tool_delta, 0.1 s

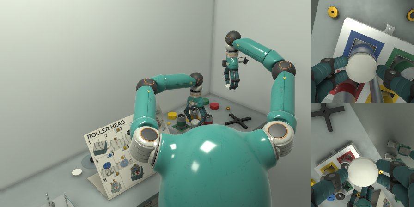R 354 649 1425, 1 100 -2, 21 -3 -98, 40, tips 0 -29 145, 12 28 147, -12 28 146. L 181 841 1406, 1 100 0, -86 1 50, 39, tips 0 29 145, 12 -28 146, -12 -27 146. Base. Camera 979, -2 46 89, 100 4 0

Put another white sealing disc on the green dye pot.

R500500500500500500485t500510497i500493499m500490497 L499499500500500499486t500497500i500502500m500503500 B500500500
